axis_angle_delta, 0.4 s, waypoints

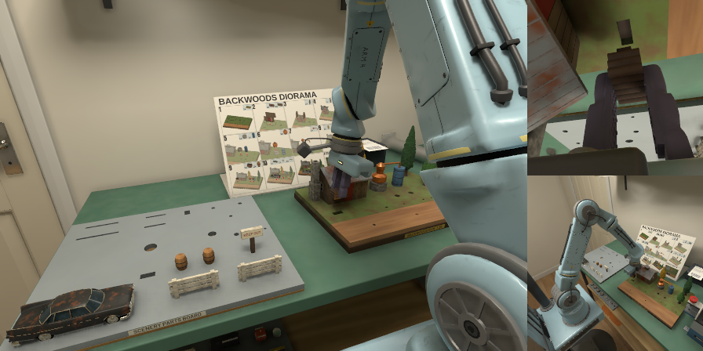R 475 -79 86, -1 14 -99, -100 -3 0, 19. Base. Camera -37 245 370, 88 -26 -39, -29 -96 -3

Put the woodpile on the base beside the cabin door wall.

position: -0.1 0.0 -2.2; rotation: -0.61 -0.41 -0.67 0.2; gripper: 1.5
